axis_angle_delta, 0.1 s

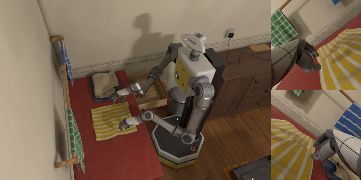R 618 -149 862, 49 3 -87, 87 5 49, 25, tips 15 30 135, 25 71 135, 7 71 135, -11 72 131. L 618 118 861, 48 -3 -88, -88 6 -48, 30, tips 15 -28 134, 25 -74 135, 7 -73 135, -11 -74 131. Base. Camera 804 1041 2328, -20 -65 -74, -96 28 0

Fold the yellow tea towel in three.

right position: -3.6 -0.1 0.0; rotation: -0.09 1.00 0.00 9.2; gripper: 2.8; thumb: 0.0 -0.1 0.0; index: 0.0 0.1 0.0; middle: 0.0 0.1 0.0; ring: 0.0 0.1 0.0
left position: -3.7 0.0 0.1; rotation: 0.11 0.99 -0.06 9.1; gripper: 3.5; thumb: 0.0 0.2 0.0; index: 0.0 -0.2 0.0; middle: 0.0 -0.2 0.0; ring: 0.0 -0.2 0.0
